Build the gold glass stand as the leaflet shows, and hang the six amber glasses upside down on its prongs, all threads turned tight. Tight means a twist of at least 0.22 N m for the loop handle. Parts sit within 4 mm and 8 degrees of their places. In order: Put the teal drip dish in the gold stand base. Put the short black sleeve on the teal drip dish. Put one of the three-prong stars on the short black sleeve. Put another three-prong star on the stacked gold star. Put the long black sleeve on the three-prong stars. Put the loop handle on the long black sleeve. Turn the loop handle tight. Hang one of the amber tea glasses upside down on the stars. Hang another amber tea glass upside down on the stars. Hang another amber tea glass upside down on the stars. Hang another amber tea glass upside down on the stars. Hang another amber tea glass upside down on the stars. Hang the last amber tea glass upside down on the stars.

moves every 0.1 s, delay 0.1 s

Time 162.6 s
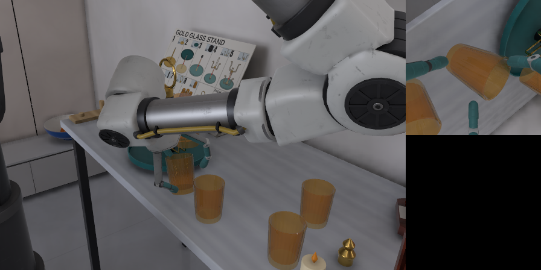C524 R489600434521582553532443576088t500454700i548534699m460523700e543519342

R501504497i491485500
Ri488483500
Ri487481500
Ri485480500
Ri483479500
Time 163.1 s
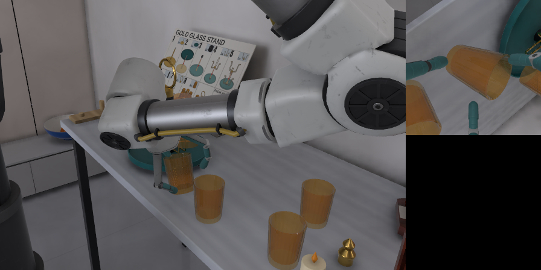C524 R489600434521582553532443576088t500453700i549532699m460523700e543519342

Ri482478499
Ri481477499
Ri481477499
Ri480476499
Ri480476498
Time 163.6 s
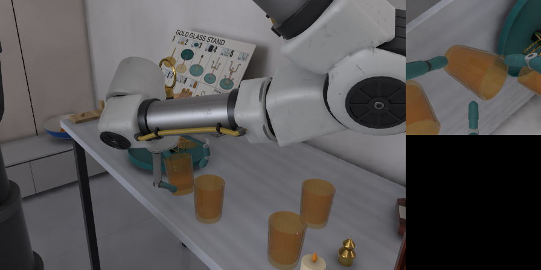C524 R488599434520582554532442575084t500453700i545528699m460523700e543519342

Ri480475498
Ri481475498
Ri482475498
Ri482475498
R503508496t500497500i485476498m498501500
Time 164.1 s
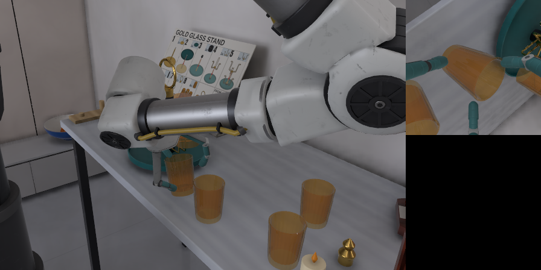C524 R488599434520581555532442575081t500453700i541526699m460523700e543519342

R503503495t500493500i490478499m494503500
R503496494i491479499
R502486493495500498500i491481500e505493503
R501477493i493483500e507491504
R498470495496500498500i497489500e506492506
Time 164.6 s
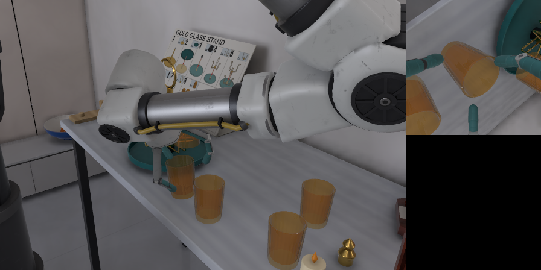C524 R489595432520583552532444576082t500447700i535512699m454526700e544517341

R495467499i503495500
R492472506i508513501
R491484510499500499500i510518501
R493493510i508516500
hold
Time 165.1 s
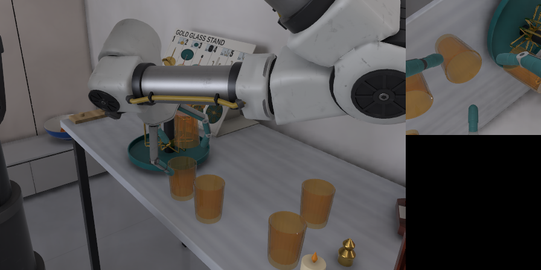C524 R487587434521584550531445578091t500447700i544523700m454526700e544518346

hold
Ri501501500
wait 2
R500498493501500500500
R501497488
R502503487502500500500
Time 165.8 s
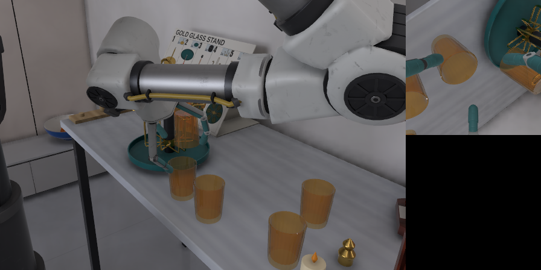C524 R487586435522584550531445578093t500447700i546526700m454526700e544518346

R502511492
R502519497501500500500
R501522500
R500522502
R500520502e500500500
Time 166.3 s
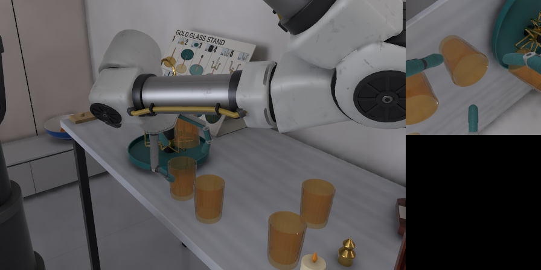C524 R488591432521583552531444577093t500447700i546526700m454526700e544517342

R500519502
R500517502
R499516502
R499514502
R499509501
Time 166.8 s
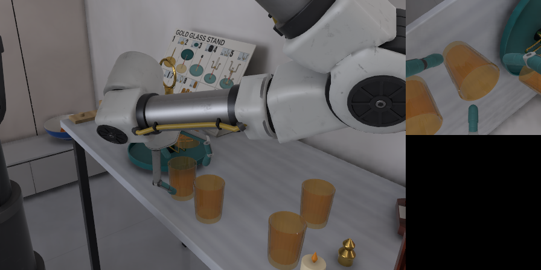C524 R489600433521583552531444577093t500447700i546526700m454526700e543519343

hold
hold
hold
Rt500503500i498499500m502499500
Rt500505500i496498500m504498500
Rt500505500i496498500m504498500
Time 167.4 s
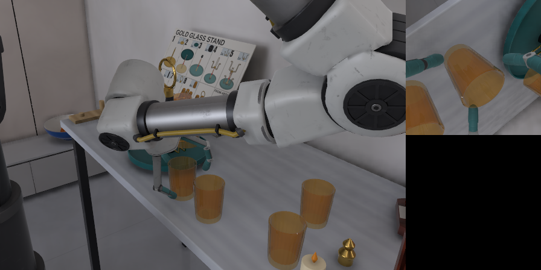C524 R489601433521583552531444577089t500450700i544525700m456525700e542520343

Rt500505500i496498500m504498500
Rt500505500i496498500m504498500
Rt500505500i496498500m504498500
Rt500505500i496498500m504497500
Rt500505500i496497500m504497500
